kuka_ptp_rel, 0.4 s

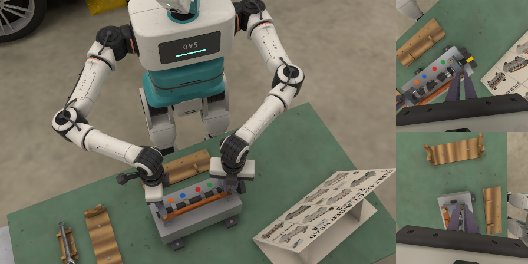R joints 79 37 -72 86 -100 101 147, 524 -214 168, 1 -1 -100, -98 17 -1, 12. L joints 89 5 -86 60 -93 93 -146, 550 16 171, 0 0 -100, 35 94 0, 12. Torso joints 390. Base. Camera 1039 -197 1342, -52 12 -84, 26 96 -2

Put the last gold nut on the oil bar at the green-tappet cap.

R: PTP_REL {A1 -0.04, A2 -0.10, A3 0.07, A4 -0.49, A5 0.23, A6 0.12, A7 0.62}
R: GRIP(27.0)
L: PTP_REL {A1 -0.02, A2 -0.10, A3 -0.03, A4 -0.24, A5 0.01, A6 -0.05, A7 -0.86}
L: GRIP(27.0)
